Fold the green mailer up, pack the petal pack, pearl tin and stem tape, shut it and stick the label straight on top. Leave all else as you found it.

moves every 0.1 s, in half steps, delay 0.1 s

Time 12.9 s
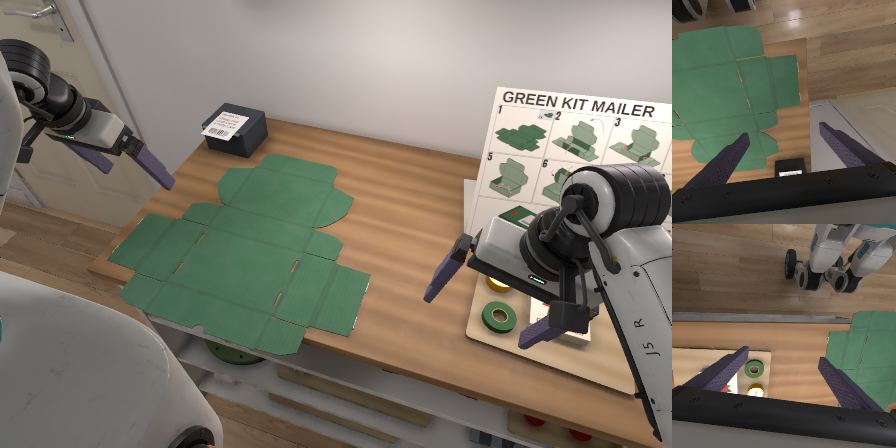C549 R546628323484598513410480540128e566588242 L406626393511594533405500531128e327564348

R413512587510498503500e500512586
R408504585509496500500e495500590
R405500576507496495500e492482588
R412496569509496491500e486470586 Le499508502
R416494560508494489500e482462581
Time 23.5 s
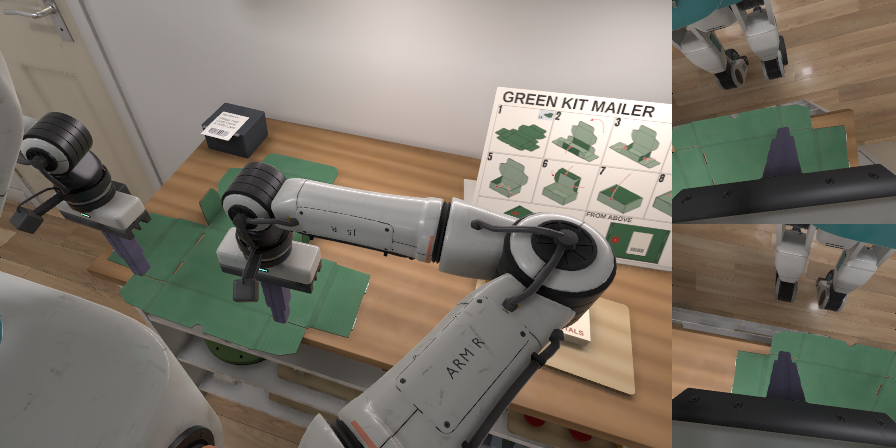C549 R476646331500600500404500526000e547575305 L415645352506600497407507536000e336570356

R450508517506504523500 L545526483492496477500
R451516515507502524500e507520495 L539534487492496477500
R456526515507502524500 L531540489492496477500
R461534513508504523500 L520542492493498478500
R469540511508504523500 L511540497495498484500
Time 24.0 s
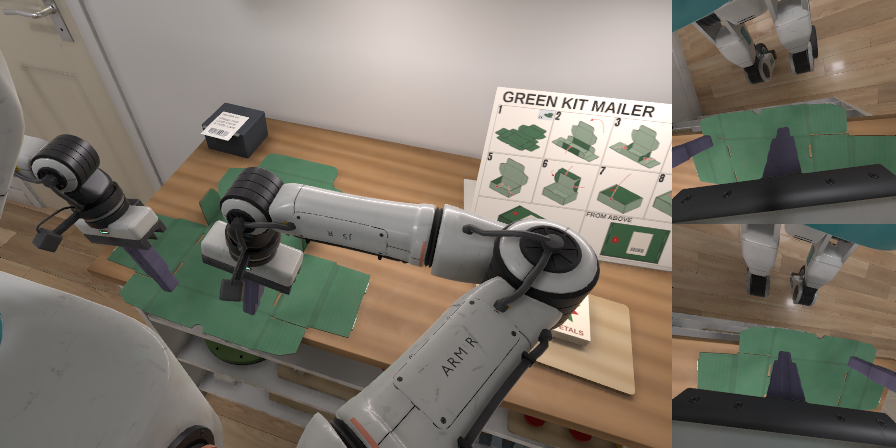C549 R463649336480598506406479529000e547580305 L427653348527596490409529531000e334578355

R478542507508504520500 L505534498497498489500e490516493
R489540503506502514500 L504522497
R495534502503500511500 L503510499
R497522501
R499510502
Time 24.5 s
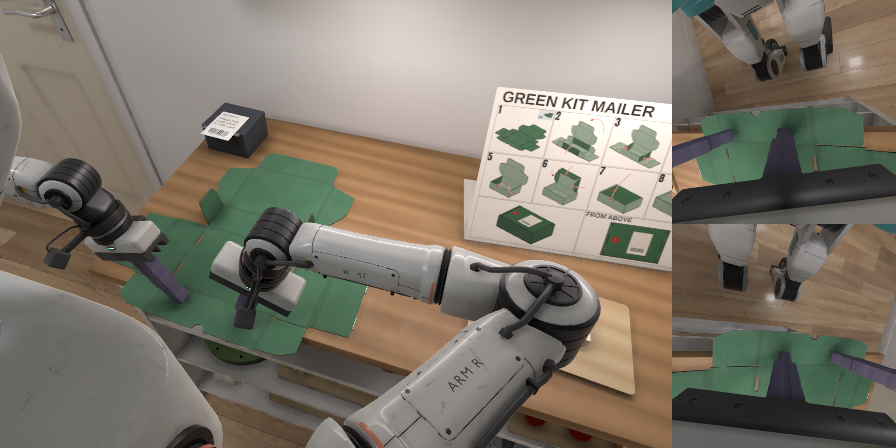C549 R458659338465593512412463529000e550590301 L428660347536593488412537529000e331583354

hold
hold
R513476498498500492500 L486476506502502508500
R529452493495498484500 L466452513506504514500
R559462482493496478500 L435462524508504523500
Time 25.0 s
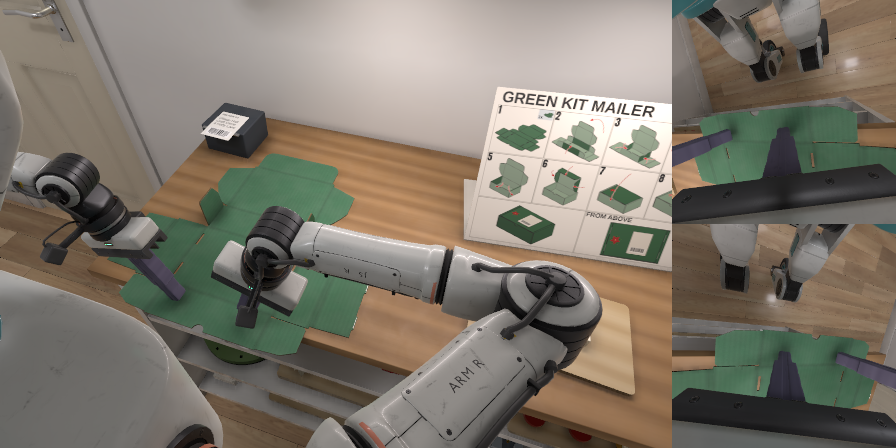C549 R460657337468594511411466530000e550589301 L426657349532594489411534531000e331582354

R588488470492496473500 L409488531510504528500
R607502464490496468500 L394500537510504532500
R608506462488496467500 L392506538510504532500
R586518471492496473500e516488479 L413518531508504527500e483492484
R556532480494498481500e505496491 L442530519508504520500
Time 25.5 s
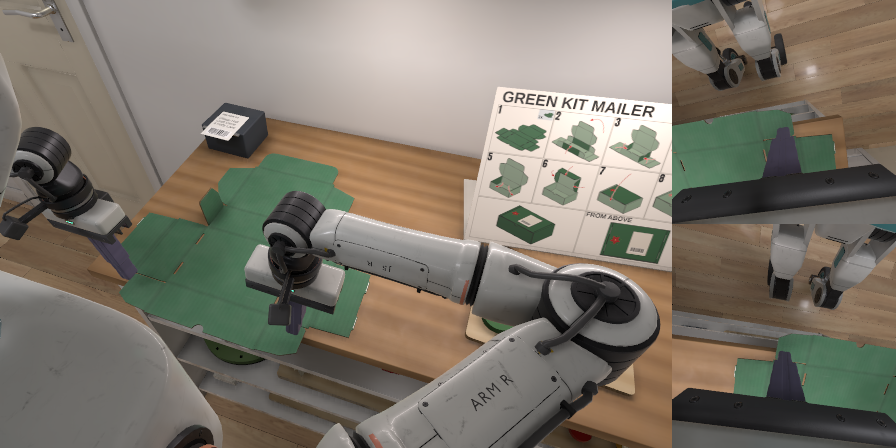C549 R484655329493600502404493528000e555581294 L401654357507600497407507536000e324578348

R530538491495498488500 L472538510505502512500
R508536498 L490538502
R495522502 L505522498
R489506503 L512504495
R486502504 L514500496
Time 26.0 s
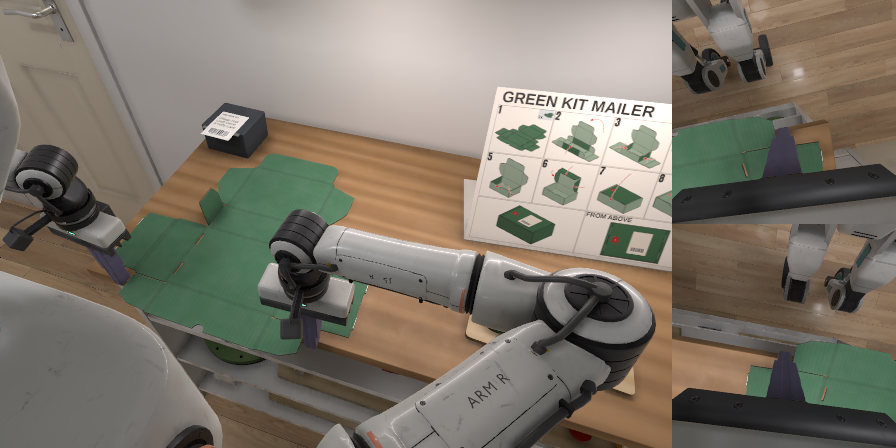C549 R489662328500600500404501527000e555582294 L397662359500600500407500537000e324579348

R486500506 L511500497
L507500499
R492500502
hold
hold
R492496502 L507496499
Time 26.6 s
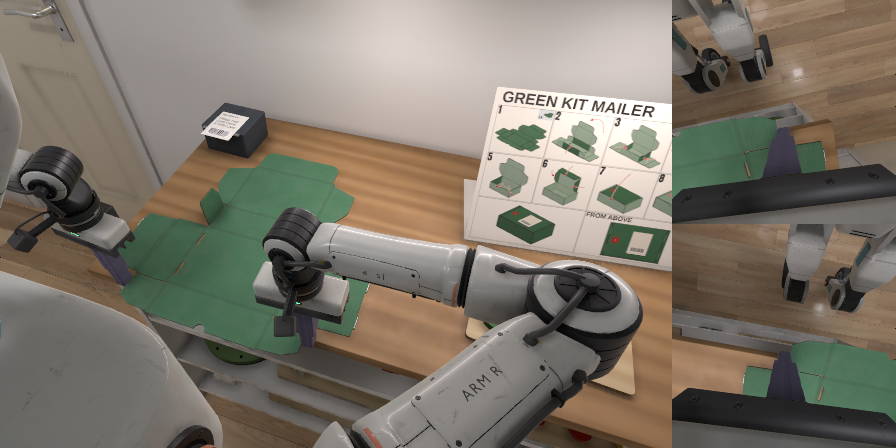C549 R488662328501600499404501527000e554582296 L398662358499600500407499537000e326578350

R495492502 L505490498
R495486502503500504500 L507484499
R494480503 L508480498
R489474503 L511476497
R486468504 L514470496
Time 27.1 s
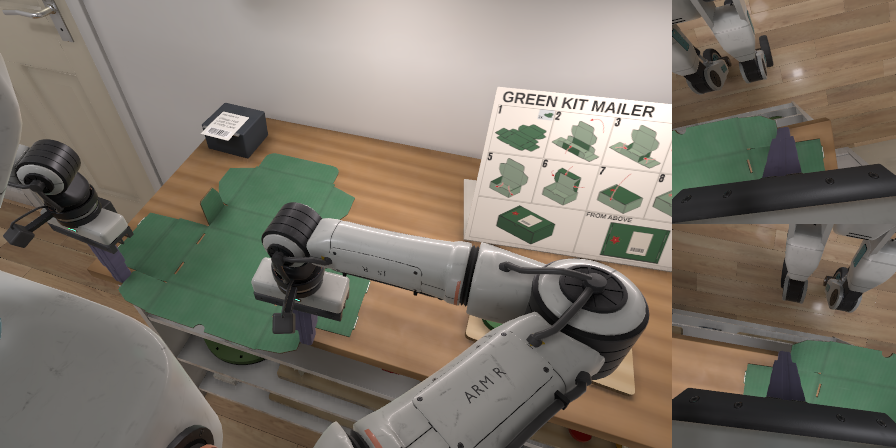C549 R487659328501600500404501527000e554581296 L398658358499600500407499537000e326577349

R481464506 L519464494
R478466507 L522466493
R483478507 L517480493
hold
L505500498
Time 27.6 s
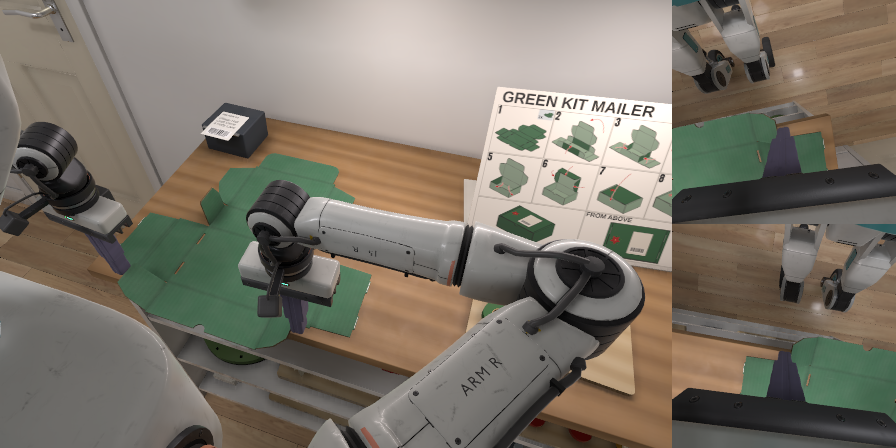C549 R484651329501600500404501527000e552578298 L401651357499600500407499537000e328574351

hold
R494498503 L506498497
R483488507 L519488494
R469476511 L531478489
R459474514 L541476486
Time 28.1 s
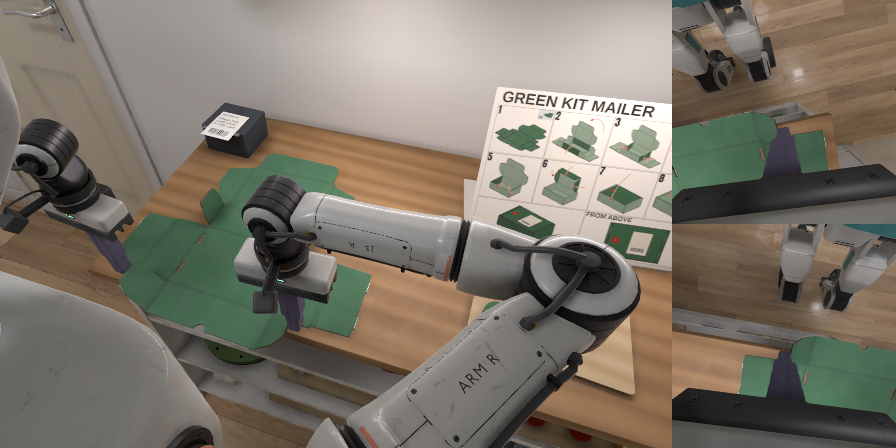C549 R482649330500600500404500527000e551577299 L403649356499600500407499537000e329574351

R452480518 L550482483
R449488518503502511500 L552490482495500488500e529490513
R448496518505502521500 L552498482492498480500
R450506517507502524500e504518497 L552508482490496476500
R452516518507504524500e507520495 L551516482491496475500
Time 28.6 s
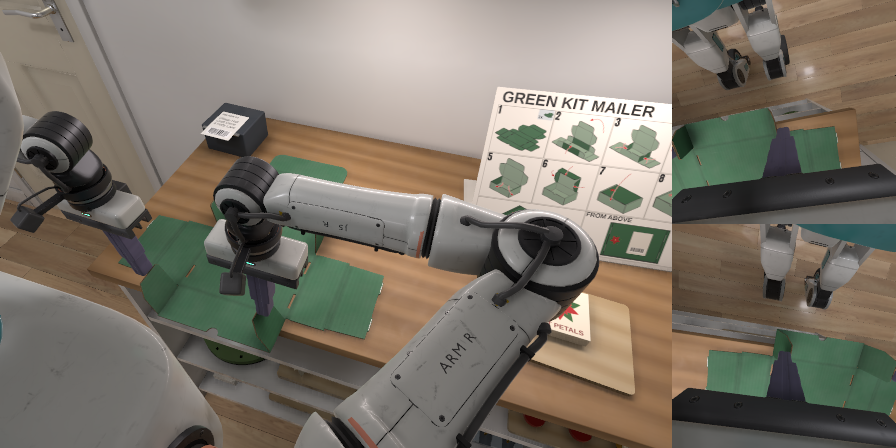C549 R469646334491600502404491528000e545576306 L416645352508600497407509536000e336571355

R456528515507504524500 L547528484493496476500
R461534513508504523500 L540534485492496477500
R470538509508504523500 L531540489492496477500
R478542507508502520500 L519542494493498478500
R488540505506502514500 L511538497495498484500
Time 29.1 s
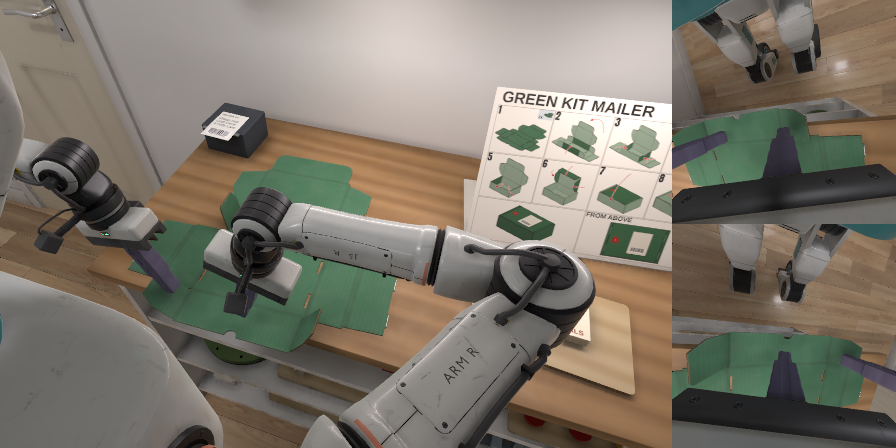C549 R459654338470595510410469530000e548585304 L427654348529595489410531531000e333579355

R495534502503500511500 L505532498498498492500
R497520501 L504522497498500495500
R499510502 L503512499
L500504500500500500500
L500502500
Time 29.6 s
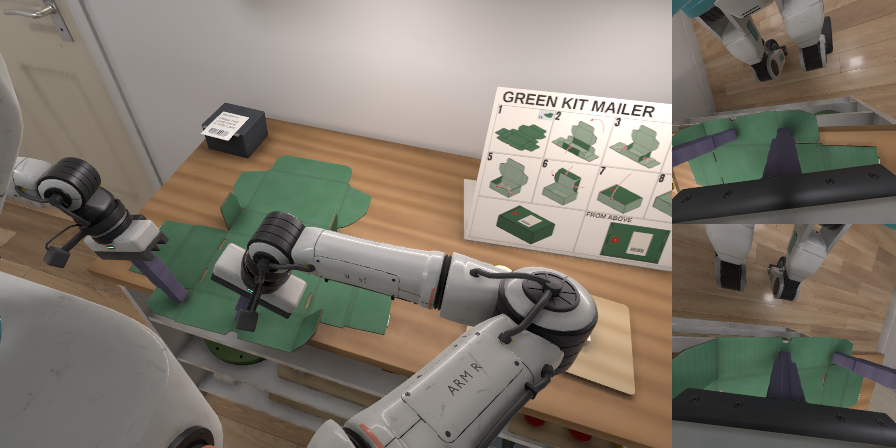C549 R457660338464593512412462529000e550591300 L428660348536593488412538530000e330584353

hold
hold
R504478502500500500540 L490468502500498500500
R511456506497506501540 L474440507499496497500
R517456516486530504540 L447448515500496496500
R523472528476556507540e502492496 L423478521497496496500e428494435
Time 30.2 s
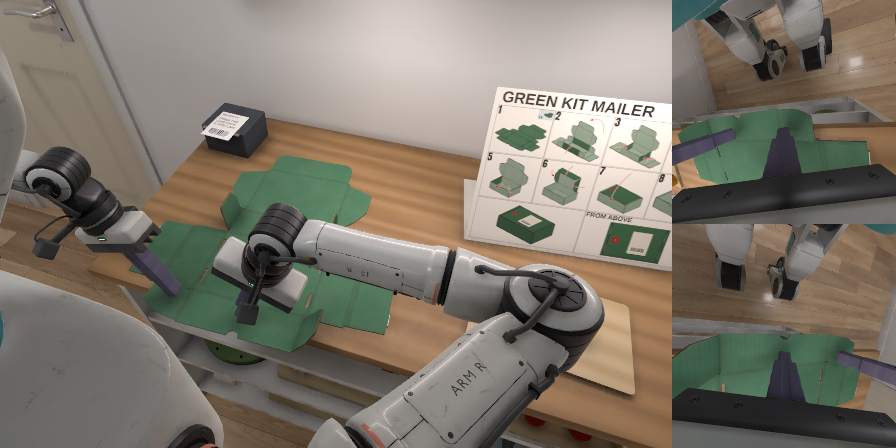C549 R458656339464593512413462531004e551589300 L426654349536592488412538528000e327582351

R532486546471570512540e504492493 L421504521497496496500
R540494562469574511526e505492496 L437520516499496497500
R543498568469574511500 L467540507498496499500
R542502565469572511500 L491550504498496499500
R534510552471572512500 L500534500
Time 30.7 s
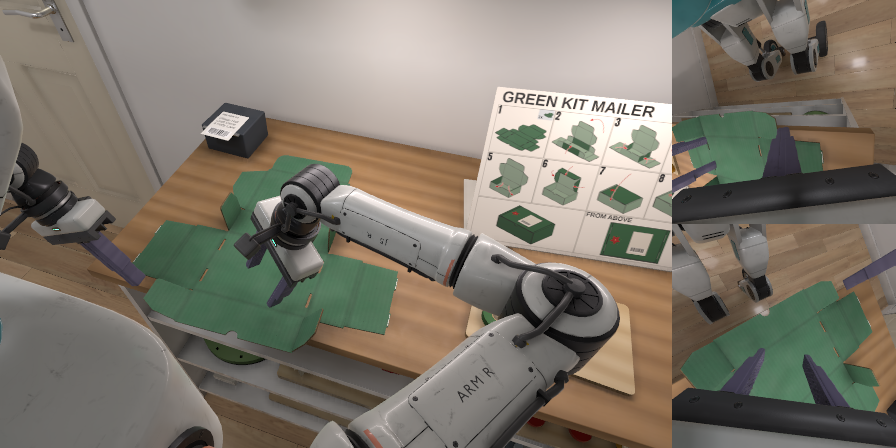C549 R468652352462592510454472584070e552587299 L409655353540591489412542524000e312584335

R522524535471572512500
R512538520471572512500
R505544507472566510500
R502540501484540505500
R500530500495514502500e501504498
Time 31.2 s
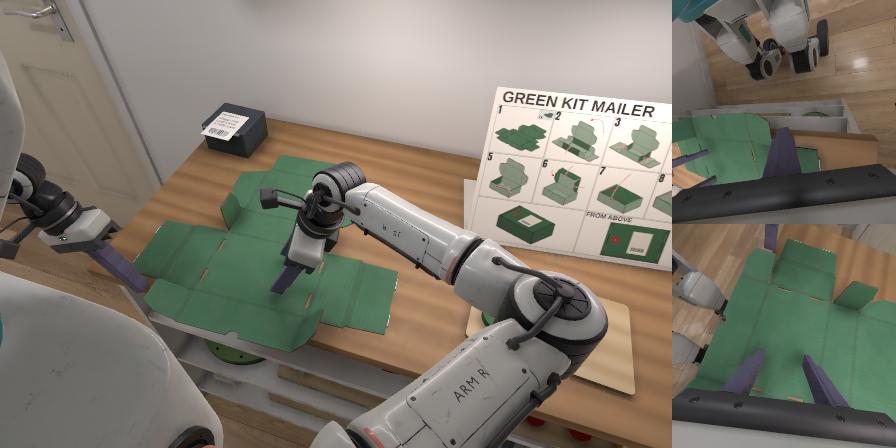C549 R473659361459591510519498598070e551591299 L409660353540591489412542523000e312585336

R500524500e500500500
Re500504500 L501502503
hold
hold
hold
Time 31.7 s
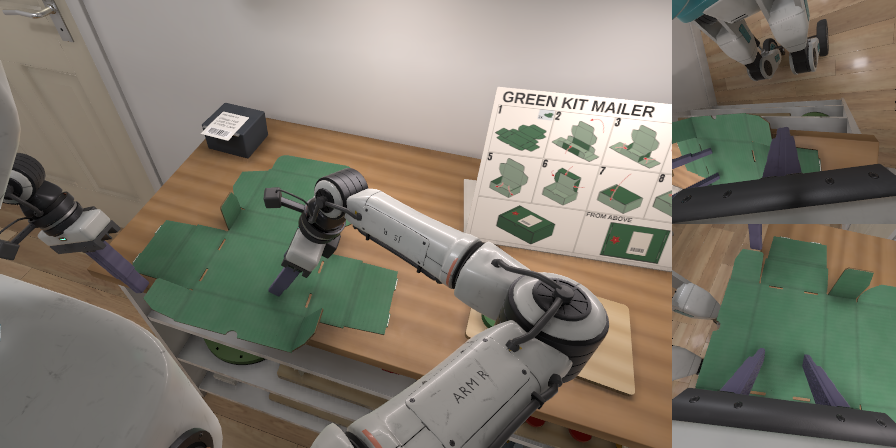C549 R473660361458590511525500597070e552591299 L409660353540591489412542523000e312585336

hold
hold
L501502503
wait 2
L501500503
hold
L508502502
L523504499
L531498496
L531486496
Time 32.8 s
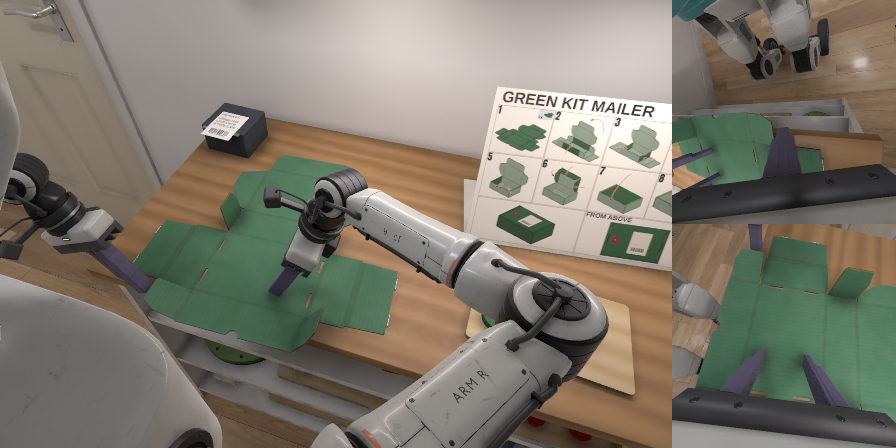C549 R473660361459590511525500597070e552591299 L411660353540591489412542524000e314585338

L532474495
L540466492500500500500
L541468490502500505500
L538470493502500508500e546474540
L540476492503500511500
